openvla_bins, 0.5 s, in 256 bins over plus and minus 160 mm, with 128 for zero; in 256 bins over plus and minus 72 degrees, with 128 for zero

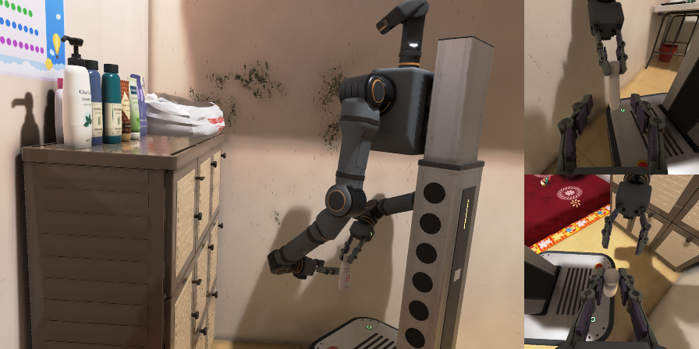R 314 303 1393, -56 72 -41, -71 -16 69, 23. L 234 332 1353, 79 21 57, 55 16 -82, 65. Camera 1049, 6 -98 -16

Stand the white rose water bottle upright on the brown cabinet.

127 120 130 128 126 128 0 128 128 128 128 128 128 156
